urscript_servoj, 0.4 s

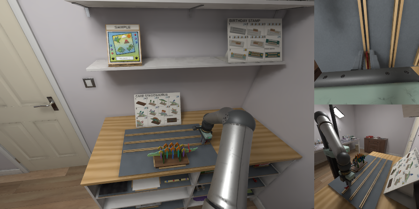R joints 37 56 17 80 -19 47 -104, 589 -277 863, 0 0 -100, 100 0 0, 15. Torso joints 571. Base. Camera 21 139 1603, 83 -10 -55, -12 -99 0
servoj([0.6466, 0.9745, 0.2916, 1.3916, -0.3333, 0.8271, -1.8145])
rq_move(220)
set_torso([0.571])
set_base([0.000, 0.000, 0.0000])

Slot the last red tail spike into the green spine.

servoj([0.6485, 0.9781, 0.2910, 1.3986, -0.3355, 0.8072, -1.8135])
rq_move(255)
